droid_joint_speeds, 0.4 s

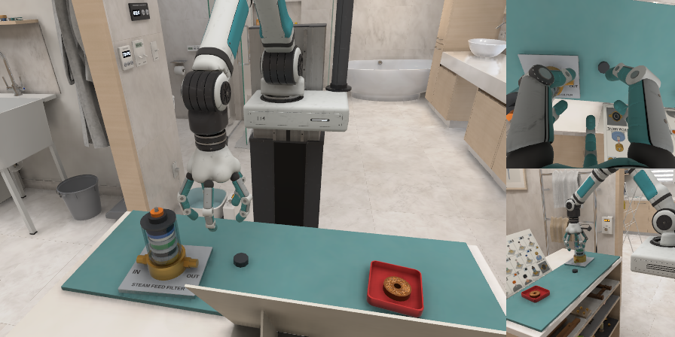R joints 6 30 102 0 48 -48, 594 -60 164, 0 -1 -100, 75 67 0, 84, tips 0 -50 147, 47 -16 146, 30 40 147, -29 41 146, -47 -16 147. Torso joints 753. Base. Camera 1131 152 553, -86 -21 -46, -22 98 -4

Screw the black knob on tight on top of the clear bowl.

[-0.14, 0.27, 0.14, 0.02, -0.41, -1.40, 0.47, 0.000, 0.000, 0.000, 0.000, 0.000, 0.000, 0.000, 0.000, 0.000, 0.000, 0.000, 0.000, 0.000, 0.000, 0.000, 0.000, 0.000, 0.000, 0.000]
